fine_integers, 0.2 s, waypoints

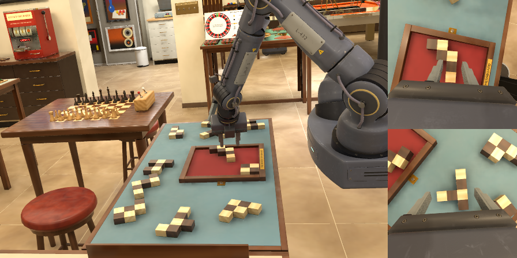R 481 -308 59, 36 33 -87, 69 -73 0, 97. L 426 -79 61, 6 -50 -87, -99 -11 0, 41. Base. Camera 325 1136 550, 17 -93 -33, -99 -14 -10
48095,-30815,5905,-26694,-10593,-7011,9700,42647,-7857,6118,20459,-18234,5500,4114,0,0,0

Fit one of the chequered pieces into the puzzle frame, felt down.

48121,-30815,5887,-26695,-10593,-7007,9700,42739,-7843,4441,20461,-18223,5500,4114,10,-18,-5
